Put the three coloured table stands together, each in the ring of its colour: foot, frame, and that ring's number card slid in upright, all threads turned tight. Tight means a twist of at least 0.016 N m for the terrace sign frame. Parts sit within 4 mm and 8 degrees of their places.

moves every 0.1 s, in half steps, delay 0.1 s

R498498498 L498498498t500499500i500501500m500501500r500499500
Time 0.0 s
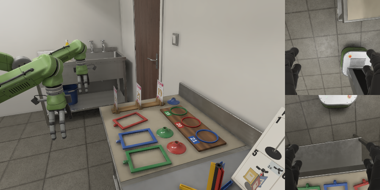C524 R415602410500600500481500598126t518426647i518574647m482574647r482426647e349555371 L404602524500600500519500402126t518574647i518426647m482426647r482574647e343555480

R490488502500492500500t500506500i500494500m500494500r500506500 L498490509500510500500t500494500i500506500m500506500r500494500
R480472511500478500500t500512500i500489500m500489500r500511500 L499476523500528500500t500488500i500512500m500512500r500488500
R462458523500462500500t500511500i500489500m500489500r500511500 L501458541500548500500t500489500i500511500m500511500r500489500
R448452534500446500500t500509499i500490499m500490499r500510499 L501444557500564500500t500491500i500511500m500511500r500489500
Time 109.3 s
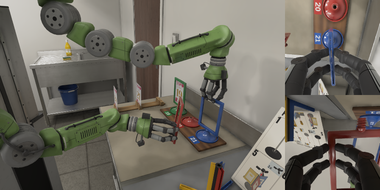C524 R531601393598510484515514598008t518487646i518511646m482512646r482488646e413579351 L575582427500600500596500528003t519507647i518488646m482491646r482510646e499533432

R519492475504506481500 L497504497500610500500
L495502497500606500500
L496502499500592500500
L496502499500572500500
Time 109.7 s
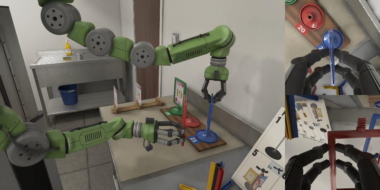C524 R534600388598499480520510597008t518487646i518511646m482512646r482488646e416580353 L575582427499600500591501458003t519507647i518488646m482491646r482510646e499534432

R500498498 L496502499500540500500
L495502497500514500500
hold
L496502499
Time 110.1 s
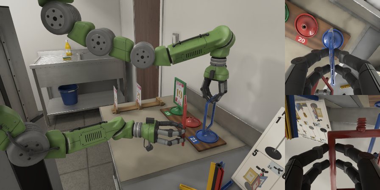C524 R535600388598499480520510597008t518487646i518511646m482512646r482488646e416580353 L575582427500600500571501430003t519507647i518488646m482491646r482510646e499534431

Lt499482491i500525487m500523488r500477488
Lt500494498i500509497m500508497r500492497
R498498498 L496500499t500501500i500499500m500499500r500501500
L496498499t500501500i500499500m500499500r500501500
L496496499t500501500i500499500m500499500r500501500
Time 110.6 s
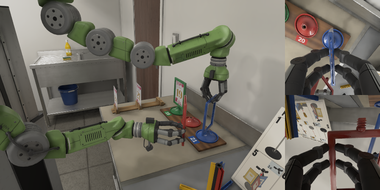C524 R535599388598499480520510597008t518487646i518511646m482512646r482488646e416580353 L575582427500600500571501430007t519509647i518487647m482489646r482512646e499534432

L496488499500494500500t500502500i500498500m500499500r500502500
L496478499500486498500t500507499i500495500m500495500r500505500
L496468499500468498500t500510499i500492500m500491500r500509500
L495466497500446500500i500495499r500507500
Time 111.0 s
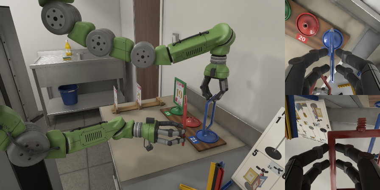C524 R535600388598499480520510597008t518487646i518511646m482512646r482488646e416580353 L575580427500600500574500433012t519512647i518484647m482487647r482514646e499534432

L495474497500422500500i500498500m500496500r500503500
Re502498502 L495490497500406500500e506494499
L496498499500398500500e504498499
L498498498500396500500
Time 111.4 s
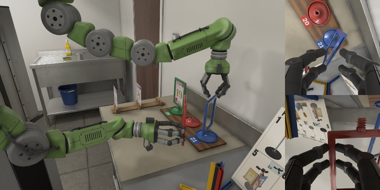C524 R535599388598499480520510597008t518487646i518511646m482512646r482488646e416579353 L575576427500600500599500490025t519520646i518480647m482480647r482520646e500532432

L498496498500394500500
L496498499500396500500
L494498499500396500500e502494500
L495498497500396500500
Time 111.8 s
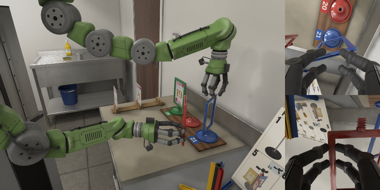C524 R535599388598499480520510597008t518487646i518511646m482512646r482488646e416579353 L575576427500600500578500563025t519520646i518480647m482480647r482520646e500530432

L495496497500396500500
L496498499500396500500e502492500
L496498499500396500500
L496496499500396500500
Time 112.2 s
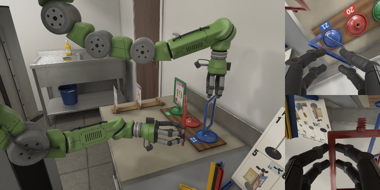C524 R535600388598499480520510597008t518487646i518511646m482512646r482488646e416579353 L575576427500600500512500599025t519520646i518480647m482480647r482520646e499530432

L496496499500396500500e500490500
L496498499500398500500
L496498499500412500500
L495498497500432500500
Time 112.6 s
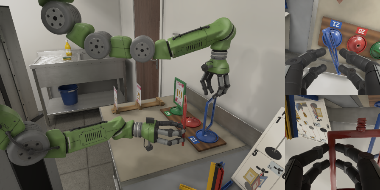C524 R535599388598499480520510597008t518487646i518511646m482512646r482488646e416579353 L575576427500600500440500580025t519520646i518480647m482480647r482520646e499528432

L495498497500462500500
hold
hold
L498512498t500498500i500504500m500503500r500498500
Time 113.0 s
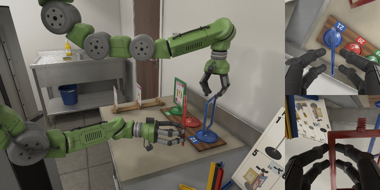C524 R535599388598499480520510597008t518487646i518511646m482512646r482488646e416579353 L575576427500600500423500564025t519520646i518480647m482480647r482520646e499527432

L498526498t500495500i500506500m500505500r500496500
L496528499m500505500
L496520499t500495500i500506499m500505500r500496500
L496512499500502500500t500495500i500506499m500505500r500496500
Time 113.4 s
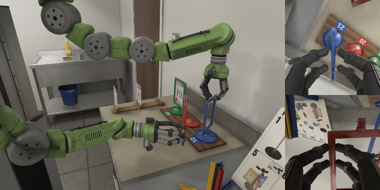C524 R535599388598499480520510597008t518487646i518511646m482512646r482488646e416579353 L575580427500600500423500564016t519516646i518484647m482484647r482517646e499528432

L496502499500504500500t500495500i500505500m500505500r500496500
L496496499500506500500t500495500i500504500m500505500r500496500
L495496497500510500500t500501500i500499500m500505500r500496500
L495498497500518500500t500499499i500502499m500502499r500499500
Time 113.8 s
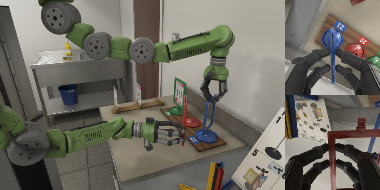C524 R535599388598499480520510597008t518487646i518511646m482512646r482488646e416579353 L575582427499600500426500567007t519511647i518489647m482490647r482513647e499529432

L496498499500528500500t500490496i500515494m500512494r500488495
L496498499500546500500t500482492i500526487m500524487r500476488
Re502498502 L498498498500564498500t500477488i500532481m500531481r500469482e504512499
L498498498500582498500
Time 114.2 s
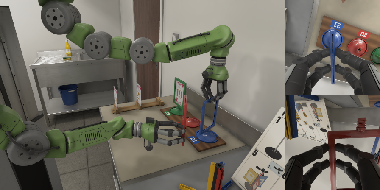C524 R535599388598499480520510597008t518487646i518511646m482512646r482488646e416579353 L575582427499600500447500585004t519510646i518490646m482492646r482511646e499530432

L496500499500596500500
L495500497500602500500m500529482
L495502497500602500500
L496502499500602498500
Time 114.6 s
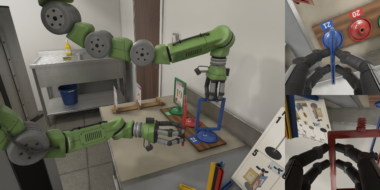C524 R535599388598499480520510597008t518487646i518511646m482512646r482488646e416579353 L575582427499600499505501600003t519509646i518490646m482492646r482511646e499532432

L496504501500602498500
L496504501500602500500
L496504499502598500500
L496504499500586500500
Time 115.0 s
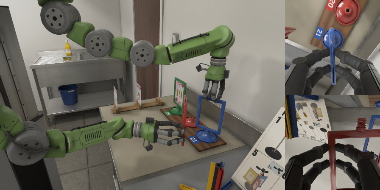C524 R534599388598499480520510597008t518487646i518511646m482512646r482488646e416579353 L575582427499600500578501563003t519509646i518490646m482492646r482511646e499533432

Rr500529484 L496506501500568500500
L496504501500538500500
hold
hold
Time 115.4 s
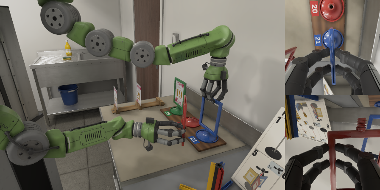C524 R534599388598499480520510597008t518487646i518511646m482512646r482488646e416579353 L575582427499600500596500527003t519509646i518490646m482493646r482511646e499533432

Lt499485492i500525487m500522488r500477488
L496502501t500495498i500509497m500508497r500492497
L496500501t500501500i500499500m500499500r500501500
Lt500501500m500499500
L496496499t500501500i500499500m500499500r500501500
L496486499t500502500i500499500m500498500r500502500
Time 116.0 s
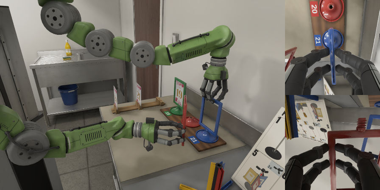C524 R535599388598499480520510597008t518487646i518511646m482512646r482488646e416579353 L575582427499600500596501527007t519511646i518488647m482490646r482513646e499533432

L496468501t500506500i500495500m500493500r500505500
L487454507t500508500i500493500m500491500r500507500
L460460533r500504500
L432476562
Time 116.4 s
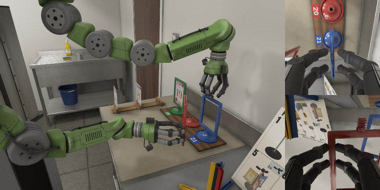C524 R535600388598499480520510597008t518487646i518511646m482512646r482488646e416579353 L574576429500600500596500527020t519518646i518482647m482483646r482519646e499532432

L419492578500498500500
L415498580
L414502583
L410502584
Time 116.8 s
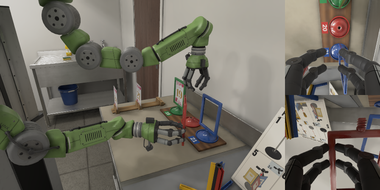C524 R535599388598499480520510597008t518487646i518511646m482512646r482488646e416579353 L560574443501600500596499528024t519520646i518480647m482481646r482520646e487540439

L408502584500498502500
L409502586
Re502502502 L409502588501498504500e428484526
L409502588e433482523
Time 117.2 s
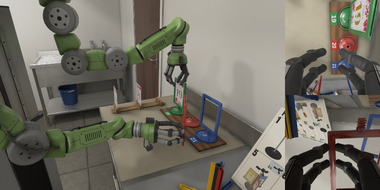C524 R535599388598499480520510597008t518487646i518511646m482512646r482488646e416579353 L539575464501600500596499528024t519520646i518480647m482481646r482520646e470541447

Re500502500 L411504588500498502500e437494522
L411508588
L411516586
L412520585
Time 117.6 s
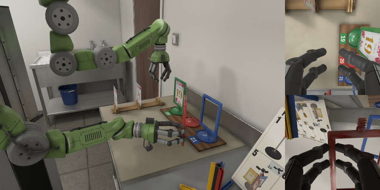C524 R534600388598499480520510597008t518487646i518511646m482512646r482488646e416579353 L522576481501600500596500529024t519520646i518480647m482481646r482520646e456540451

L412528583500498502500
L414534583
L415538580e469526515
Re500498502 L420538575e473524516
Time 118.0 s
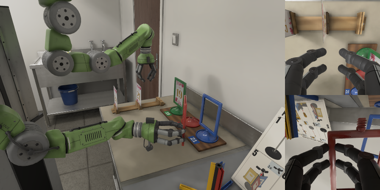C524 R535599388598499480520510597008t518487646i518511646m482512646r482488646e416579353 L502583501500600499595500530024t519520646i518480647m482481646r482520646e447545455

L435532560e480520513
Re500500500 L452524543e489520513
L472512523
Rt500522489 L490502508
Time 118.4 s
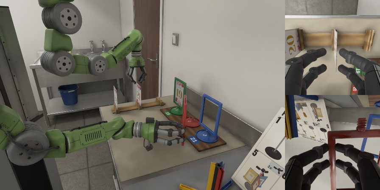C524 R535599388598499480520510597008t518487646i518511646m482512646r482488646e416579353 L490589514500600499595500530024t519520646i518480647m482481646r482520646e442550458

hold
hold
hold
hold
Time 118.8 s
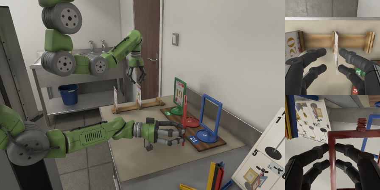C524 R535599388598499480520510597008t518488646i518511646m482512646r482488646e416579353 L490589514500600500595500530024t519520646i518480647m482481646r482520646e442551459

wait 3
L507506496t500496500i500505499m500504500r500496500
L516516497500498500500i500506499
L512524499t500496500m500504500r500496500
L506528501t500496500i500504500m500505500r500495500
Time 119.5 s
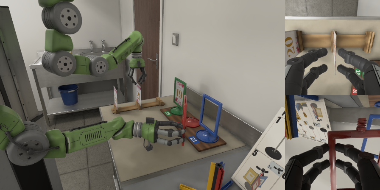C524 R535599388598499480520510597008t518488646i518511646m482512646r482488646e416579353 L492591514500600500595501530017t519517646i518484646m482483646r482517646e443551459

L502524498t500496500i500504500
L497516497t499496500i500504500m500505500r500495500
Lt499496500i500504500m500505500r500495500
L496500499t500496500i500504500m500505500r500495500
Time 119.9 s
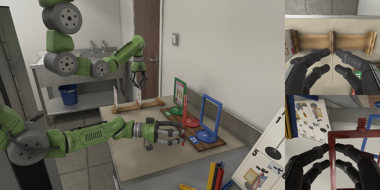C524 R535599388598499480520510597008t518488646i518511646m482512646r482488646e416579353 L493597514500600499595501531008t519512646i518488646m482488646r482512646e443555459

Lt500496500i500504500m500505500r500495500
Lt500496500i500504500m500505500r500495500
Lt500499500i500501500m500501500r500499500
Lt500492496i500513494m500513493r500487493
